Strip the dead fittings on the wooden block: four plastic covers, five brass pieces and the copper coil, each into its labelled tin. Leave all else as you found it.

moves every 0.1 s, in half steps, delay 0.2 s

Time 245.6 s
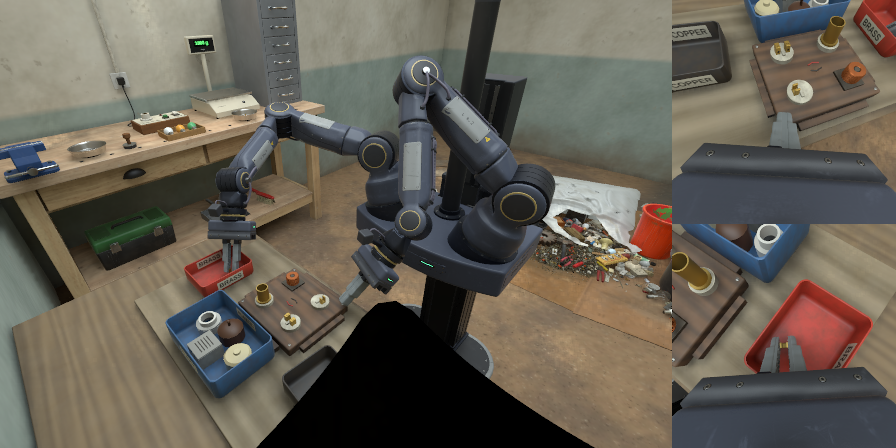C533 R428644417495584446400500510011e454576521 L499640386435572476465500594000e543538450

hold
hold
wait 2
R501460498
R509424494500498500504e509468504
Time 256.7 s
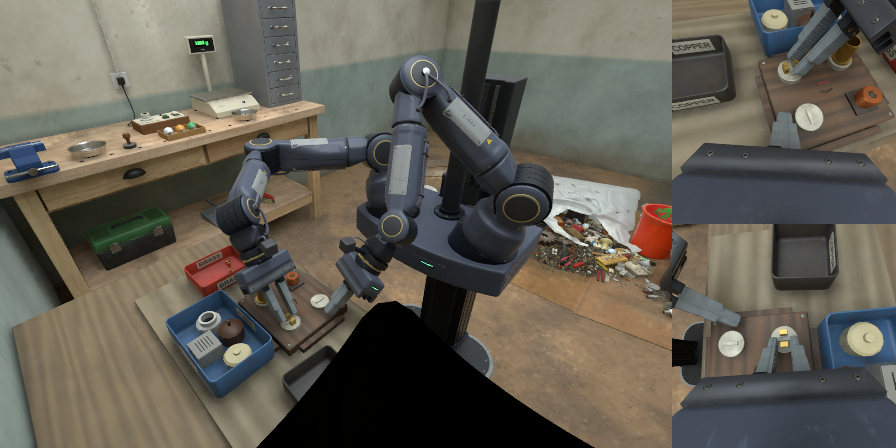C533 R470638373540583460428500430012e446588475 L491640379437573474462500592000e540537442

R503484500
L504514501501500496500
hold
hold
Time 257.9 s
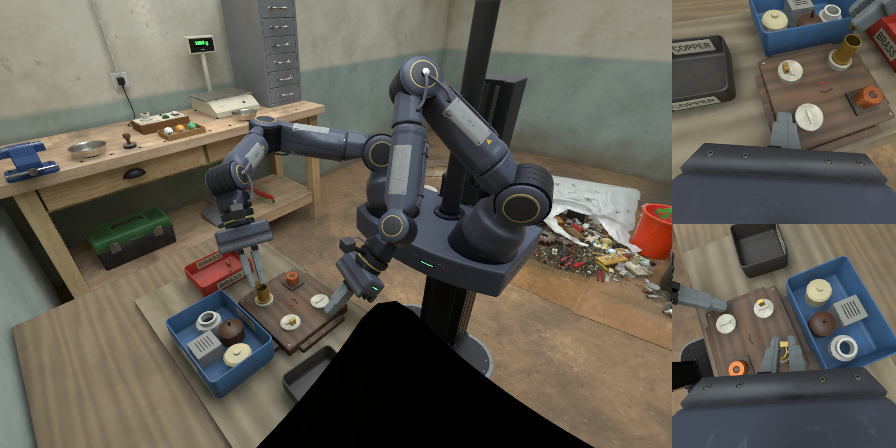C533 R448626390519583447406500467011e447576499 L491640379437573474462500592000e540537442

R406518576502566501500e527462566
R413522573502558501500
R428524559500542500500
R447524546500528500500
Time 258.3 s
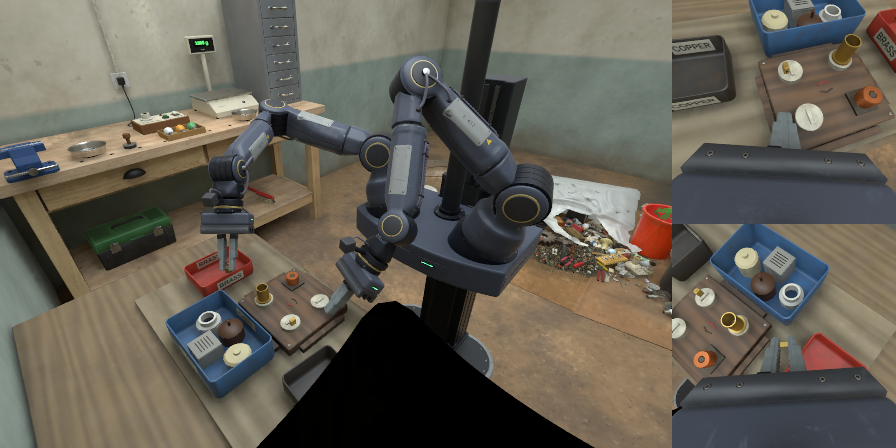C533 R428630405492583444401500514011e452569513 L491640379437573474462500592000e541537442

R471514526502514501500
R491504509
R500498500
hold
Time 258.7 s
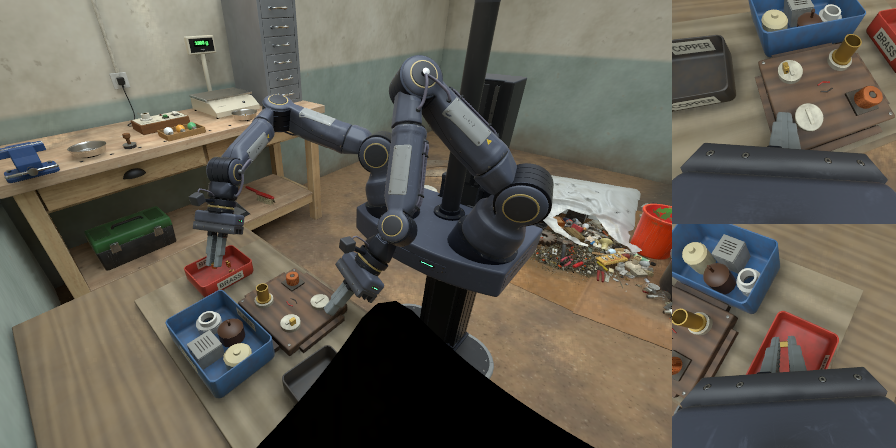C533 R420633412485583446404500527011e453568516 L491640379437573474462500592000e541537442

hold
R503526500
R504552498
R504554498
R503538500499500502510
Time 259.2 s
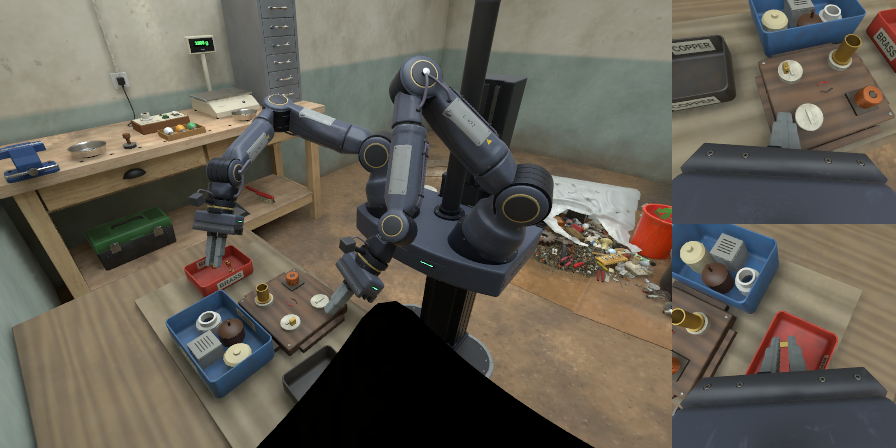C533 R420637412485583446404500526011e452571515 L491640379437573474462500592000e541537442

R503520500499500502509
R503508500
hold
hold
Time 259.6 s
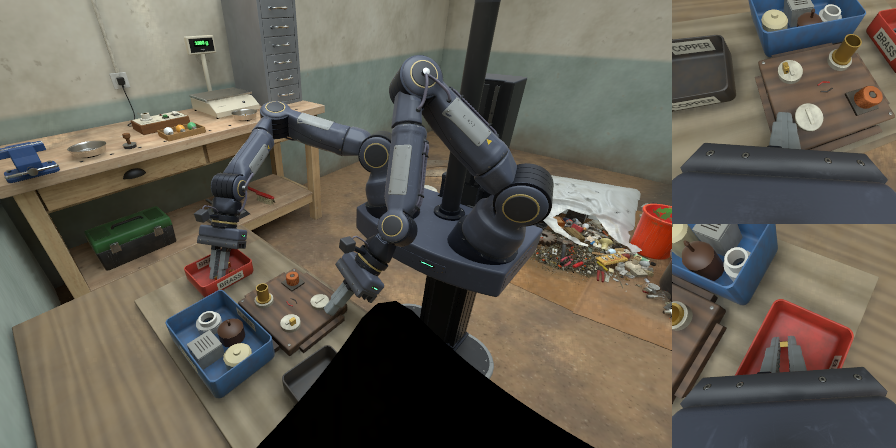C533 R420645411485582445404500526011e452574515 L491640379437573474462500592000e541537442

hold
hold
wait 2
R504460498
R511424491500498500503
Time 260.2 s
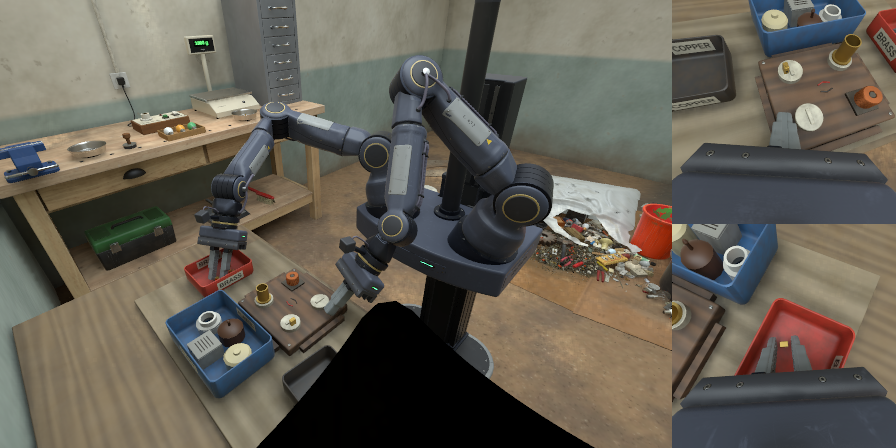C533 R420645411485582446404500526020e451574515 L491640379437573474462500592000e541537442

R537416470500484500500
R562432448500470500500e495490479
R581450432500456500500e484512464
R590468426500450500500e477526449
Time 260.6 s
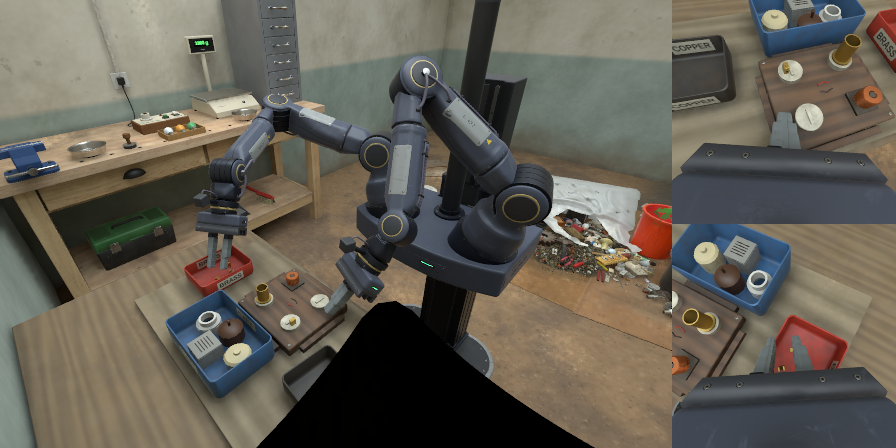C533 R427629406491582444401500516023e452568513 L491640379437573474462500592000e540537442

R595482423500442500500e475532435
R596492424500440500500e475540425
R595500426500440500500e478544418
R593508429500442500500e484542410
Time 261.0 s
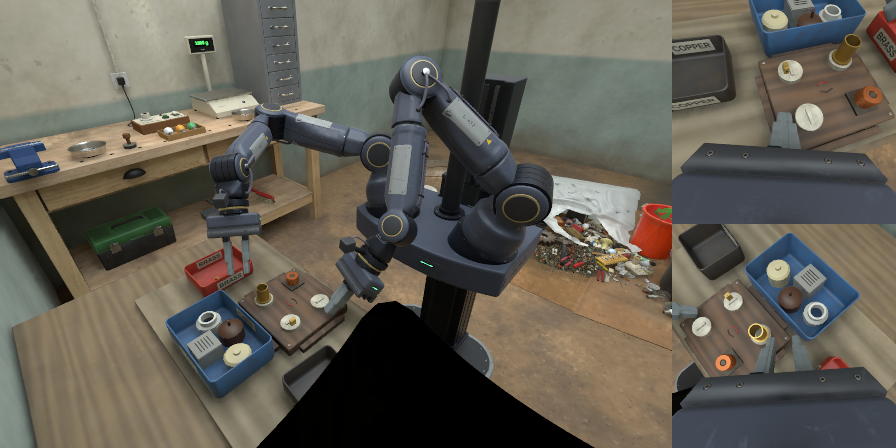C533 R447625390514583445403500475023e448574500 L491640379437573474462500592000e541537442

R595516430500444500500e491534403
R591520432500450500500e498534400
R574520442498464499500e503526421
R553520457498478499500e505520442
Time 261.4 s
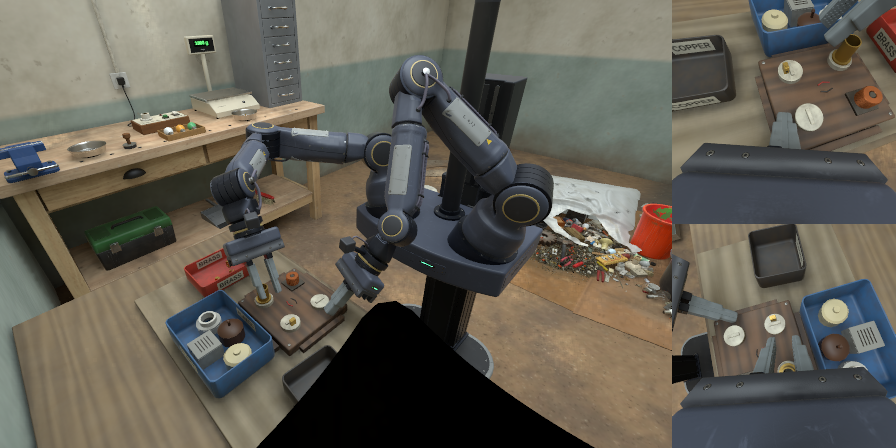C533 R466628375534583456421500439023e446582480 L491640379437573474462500592000e541537442

R532512476500490500500e503514468
R518506488500496500500
R505502496500498500500
hold
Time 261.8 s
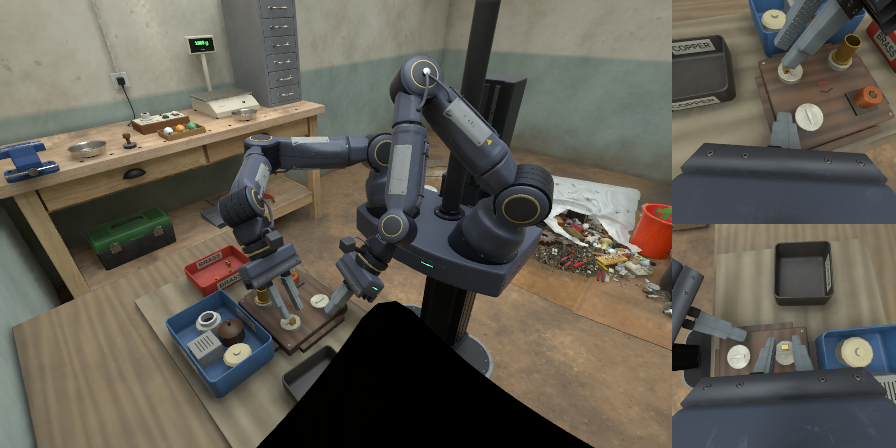C533 R474631369539582459428500430023e447585471 L491640379437573474462500592000e540537442

hold
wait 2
R503514500
R504528501
R504530501
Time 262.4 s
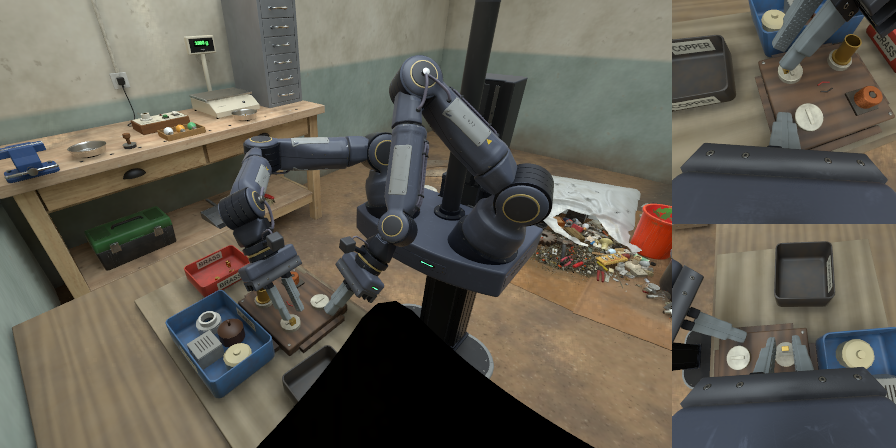C533 R474632369540582459429500430023e447586471 L491640379437573474462500592000e540537442

R502522501
R500512500
hold
hold
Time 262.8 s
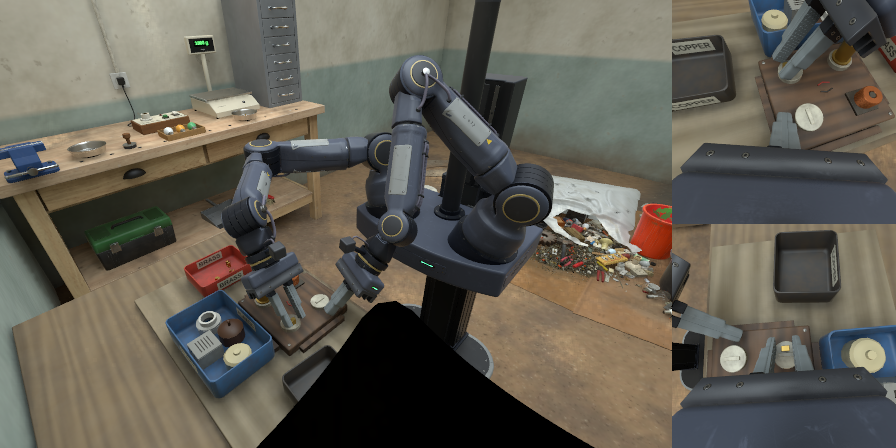C533 R474637369540582460429500430023e446588471 L491640379437573474462500592000e541537442

R503498500500500500477
hold
hold
hold
hold
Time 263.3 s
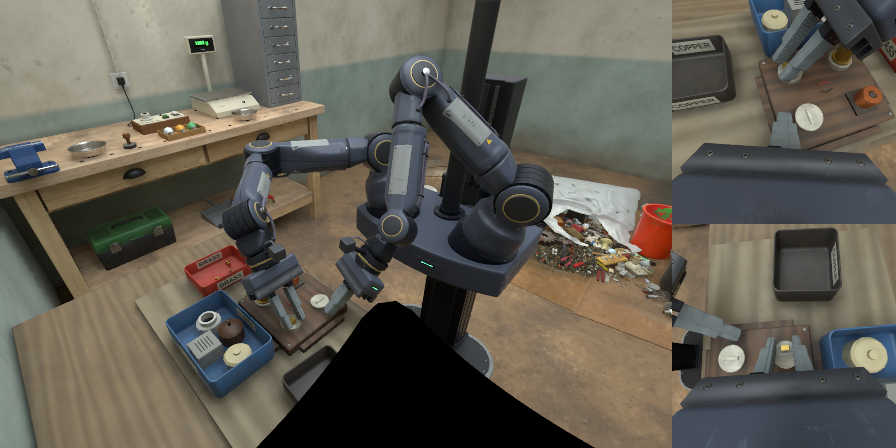C533 R474638369540582459429500430011e446588471 L491640379437573474462500592000e541537442

hold
R502498501
R502490501
R503482500
R503486500
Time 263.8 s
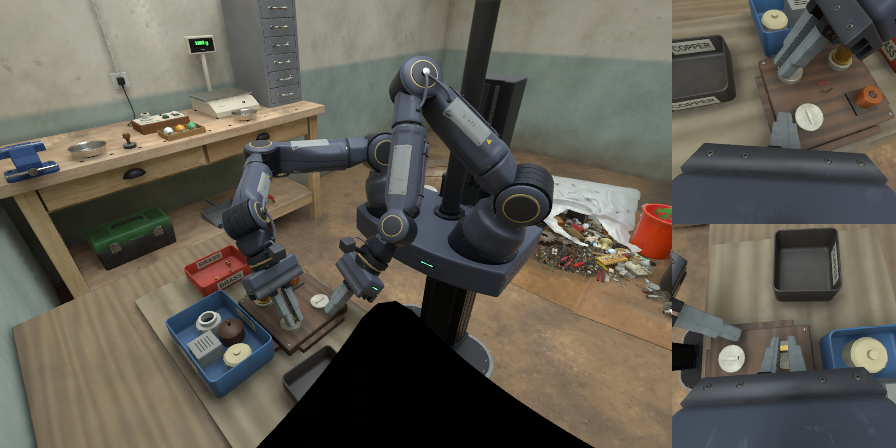C533 R474637369540582459429500430011e446588471 L491640379437573474462500592000e541537442

hold
hold
hold
R489476512500504500500
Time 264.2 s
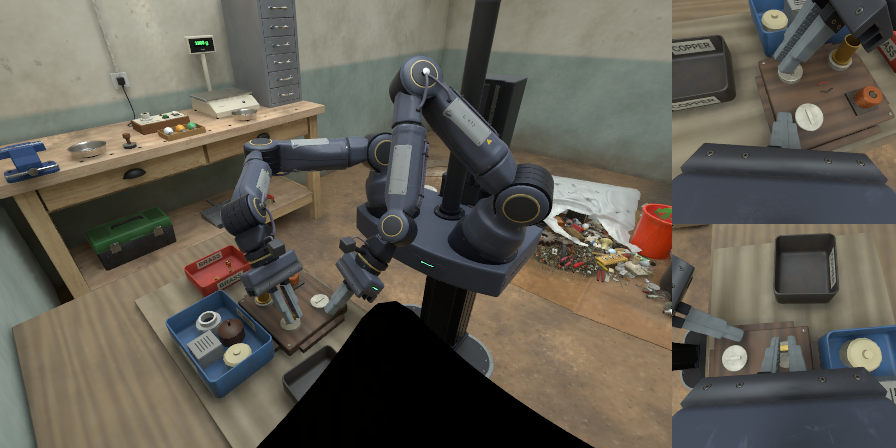C533 R474635369540582460429500430011e447587471 L491640379437573474462500592000e540537442

R472454529500508500500
R448454552500518500500
R431470566502528501500
R418484574500538500500
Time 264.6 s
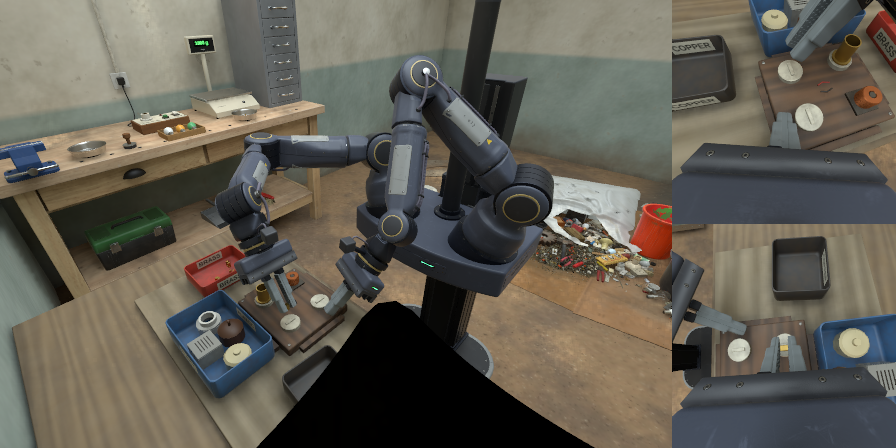C533 R470629373538582458426500433011e446584475 L491640379437573474462500592000e540537442

R415492577500542500500
R414498579500546500500
R412504578500548500500
R415510577500548500500
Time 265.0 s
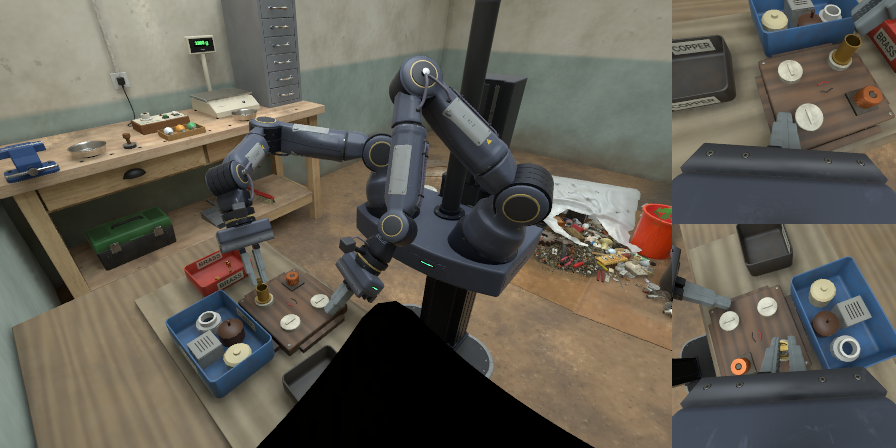C533 R449626391522582448408500461011e447577499 L491640379437573474462500592000e540537442

R414514579502548501500e524488574
R417518578502542501500
R420520573500536500500
R433522563500528500500
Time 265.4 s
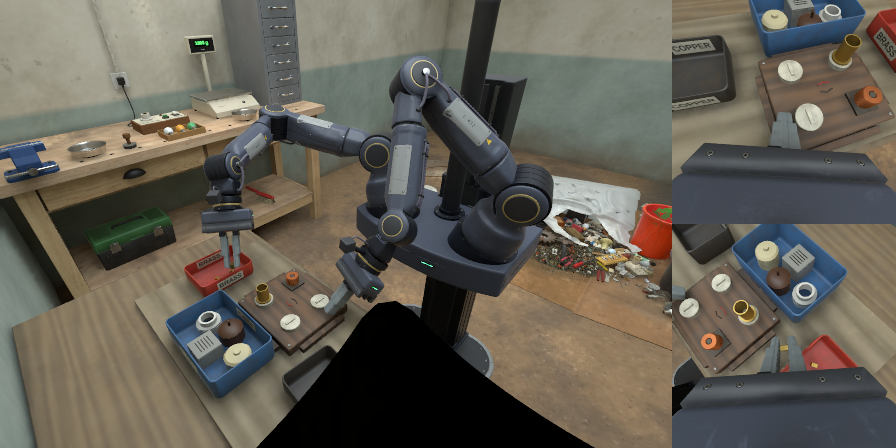C533 R430629408503582444400500494011e451575515 L491640379437573474462500592000e541537442

R448520552502520501500
R472512529502510501500
hold
R501500498
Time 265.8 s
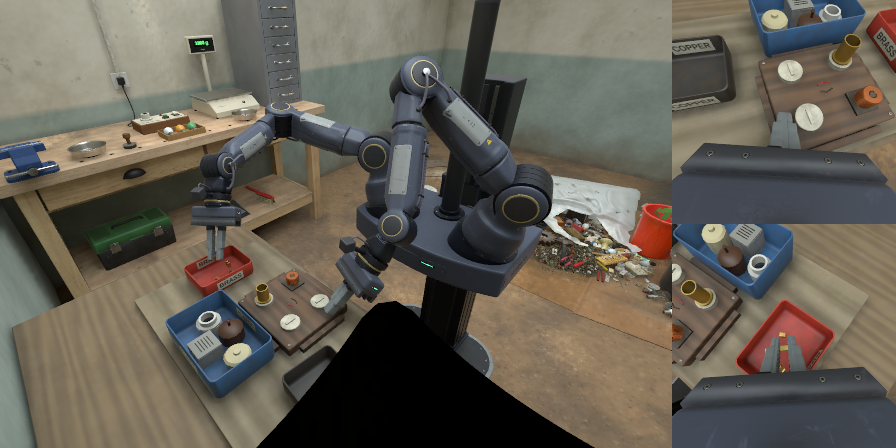C533 R419633418495583444400500509011e454575522 L491640379437573474462500592000e541537442

hold
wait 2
R503526500
R504552498
R504552498
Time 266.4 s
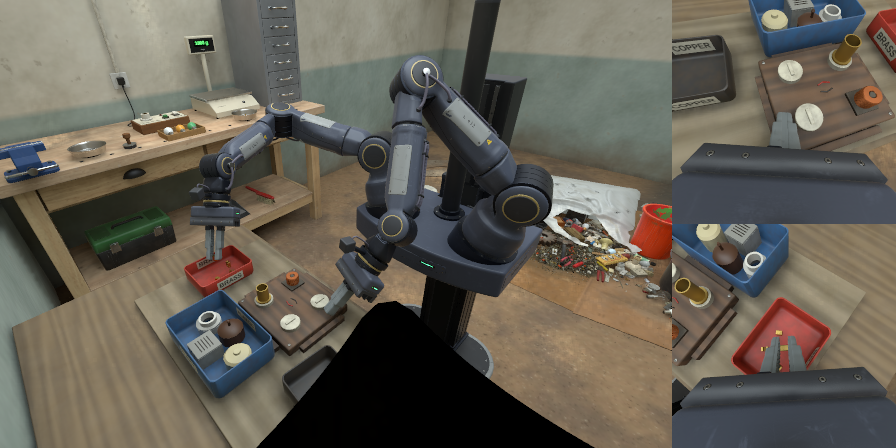C533 R419634418495583444400500509011e454576521 L491640379437573474462500592000e541537442

R503538500500500500510
R503520500500502500509
R503508500
hold
